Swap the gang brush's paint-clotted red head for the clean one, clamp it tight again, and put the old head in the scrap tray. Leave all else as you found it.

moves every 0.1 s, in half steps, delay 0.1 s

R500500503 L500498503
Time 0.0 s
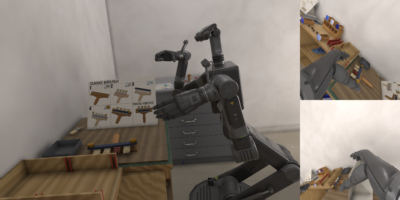C514 R525525608470524408409463520096t515488623i521606624m504606625r487607622l472604602e551599667 L510556448429536561565499576096t515512623i521394624m504394625r487393622l472396602e586612452

R500494503e511492515 L500492503
R503480502e531474539 L502480501e494486501
R504464501e549454552 L503464502e494472501
R506452502499500502500e556440552 L503450502499500502500e494458501
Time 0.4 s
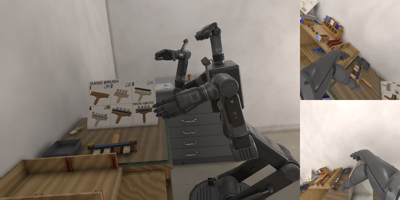C514 R525522607470524408409463520096t515488623i521606624m504606625r487607622l472604602e554596671 L511553448429535561565499576096t515512623i521394624m504394625r487393622l472396602e585611452

R503444502e549432545 L502442501e493450495
R499446504500500500500e540434533 L500446500500500500500e493450495
R496450502e534438524 L499450502e497452498
R496458502e533448519 L498456503e499458502
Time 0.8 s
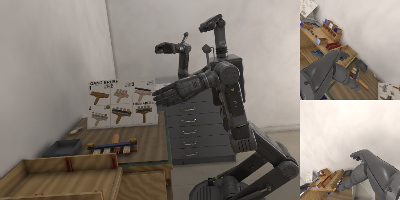C514 R526511607470524408410462520096t515488623i521606624m504606625r487607622l472604602e563582680 L511542447429535561565499576096t515512623i521394624m504394625r487393622l472396602e584601451

R498456503e532448518 L498454503e497456500
R498458506e530448516 L498454503e497456500
R497460505e528448515 L498456503e497458500
R498462503e528450515 L498460503e498460503
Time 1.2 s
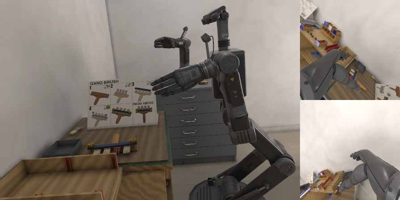C514 R526502607470524408410462520096t515488623i521606624m504606625r487607622l472604602e570571684 L511533447429535561565499576096t515512623i521394624m504394625r487393622l472396602e583592451

R496464502e530450516 L498464503e495464507
R495472504e534456517 L498472503e496470512
Re530470516 L498484503e496482509
R498496503498500499500 L498494503e497494505
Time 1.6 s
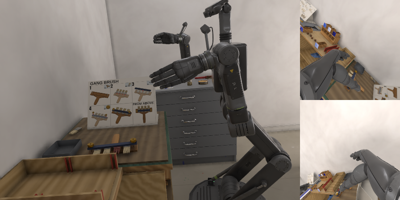C514 R525495607470524408410462520096t515488623i521606624m504606625r487607622l472604602e576561687 L511527448429535561565499576096t515512623i521394624m504394625r487393622l472396602e583584453

Le496500499
hold
hold
hold
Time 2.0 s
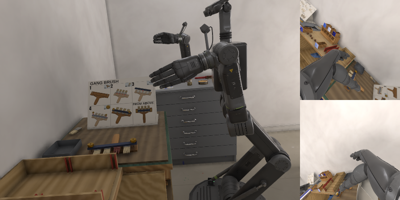C514 R525495607470524408409463520096t515488623i521606624m504606625r487607622l472604602e578560688 L511527448429535561565499576096t515512623i521394624m504394625r487393622l472396602e582584453

hold
R500500503
R503500502500498497500 L498498503
R506502502496494495500e509496504
R508502499493490493500e514496508
R511502498493488490500
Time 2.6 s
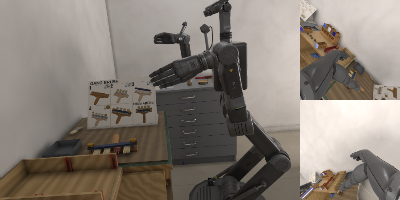C514 R526496607473523406408465518096t515488623i521606624m504606625r487607622l472604602e579560689 L510527448429535561565499576096t515512623i521394624m504394625r487393622l472396602e582584453

R514502498490486486500e515496510 L500498503500500497500
R518502498486484485500e521496512
R521502498486482482500e524496515 L499498502500500500500
R526498499482480480500e524496515
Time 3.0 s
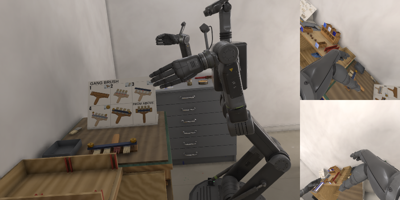C514 R530496606485517403404475510096t515488623i521606624m504606625r487607622l472604602e582559691 L511527448430536561565499576096t515512623i521394624m504394625r487393622l472396602e582583453

R527494500479480478500e527494514
R528492502477478474500e528494515
R528488505475476473500e531492515
R527482510470476469500e534492517
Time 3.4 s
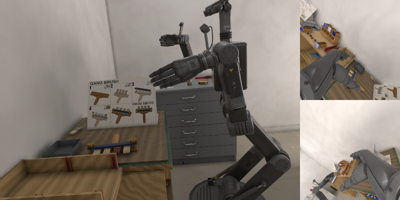C514 R537494605502503400400493498096t515488623i521606624m504606625r487607622l472604602e588558694 L511527448429535561565499576096t515512623i521394624m504394625r487393622l472396602e582584453

R527476514467478467500e537490517
R525470520462478463500e539488518
R521466525461478462500e540486516
R515462530457478460500e540484516
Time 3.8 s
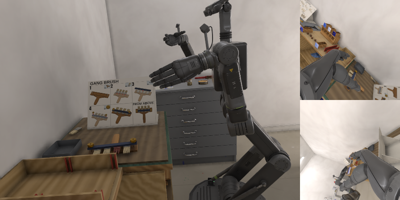C514 R543488608515476404403514481096t515488623i521606624m504606625r487607622l472604602e595555697 L511527448429536561565499576096t515512623i521394624m504394625r487393622l472396602e582584453

R508456537454480458500e541482514
R499454546452482454500e541480514
R490454552450484453500e542478513
R482454561447486450500e545476512
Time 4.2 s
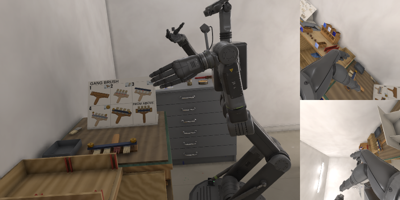C514 R545478617515442420414533460096t515488623i521606624m504606625r487607622l472604602e604552700 L511527448429536561565499576096t515512623i521394624m504394625r487393622l472396602e582584453

R470454570443490450500e542474510
R459456579440494450500e537476509
R447460592435498449500e536474508
R435468606432504447500
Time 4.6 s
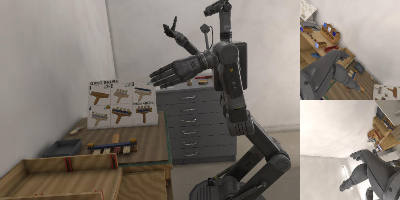C514 R538468632493413451431540440096t515488623i521606624m504606625r487607622l472604602e613546702 L511527448429535561565499576096t515512623i521394624m504394625r487393622l472396602e582584453

R428484616429508445500
R428500618431510446500
R429518621430512443500
R434536617433512443500e528470502
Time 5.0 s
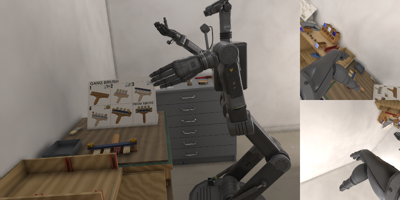C514 R523465658456410498441531425096t515488623i521606624m504606625r487607622l472604602e618542703 L511527448429535561565499576096t515512623i521394624m504394625r487393622l472396602e582584453

R441552608436514442500e525476503
R446572604435514439500e522476501
R456582596435514439500e519480501
R468588587436514442500e514482500
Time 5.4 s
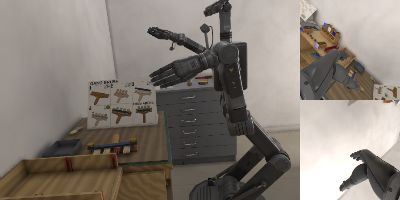C514 R510478682427444539443518420096t515488623i521606624m504606625r487607622l472604602e624536704 L511526448429535561565499576096t515512623i521394624m504394625r487393622l472396602e582584453

R479594578437512443500e514486500
R492598570439512444500e508486499
R503598558441512446500e507490500
R510594544442510447500e504492501
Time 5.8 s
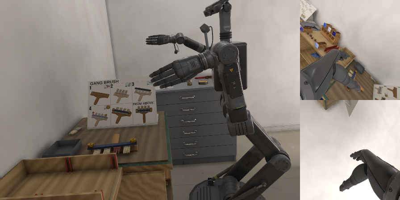C514 R507500698420498559440505420096t515488623i521606624m504606625r487607622l472604602e626532704 L511527448429536561565499576096t515512623i521394624m504394625r487393622l472396602e582584453

R518586533444508451500e503494500
R526578519448506453500e503496500
R530568506452502456500e502498501
R531556498456500462500
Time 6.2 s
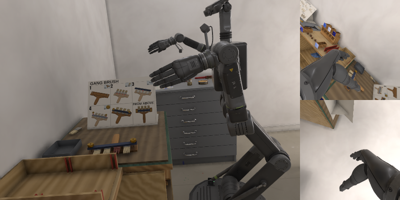C514 R512519704430547554437496423096t515488623i521606624m504606625r487607622l472604602e627531703 L511526448429535561565499576096t515512623i521394624m504394625r487393622l472396602e582584453

R532546493461498465500
R533536489466496469500
R531528488470496474500
R528520488475496477500
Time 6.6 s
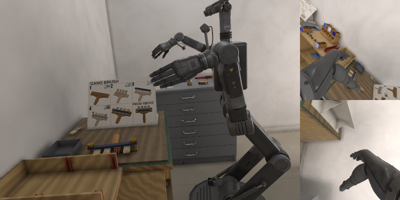C514 R520529701444574537437490423096t515488623i521606624m504606625r487607622l472604602e628530703 L511526448429536561565499576096t515512623i521394624m504394625r487393622l472396602e582584453

R523514489479496481500
R517510490483496486500
R513508492488498489500
R509504494491498491500
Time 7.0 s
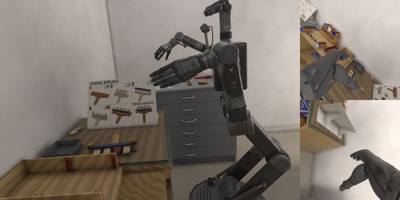C514 R525533698453585524437487423096t515488623i521606624m504606625r487607622l472604602e628530703 L511526448429536561565499576096t515512623i521394624m504394625r487393622l472396602e582584453

hold
hold
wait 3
R496500502
hold
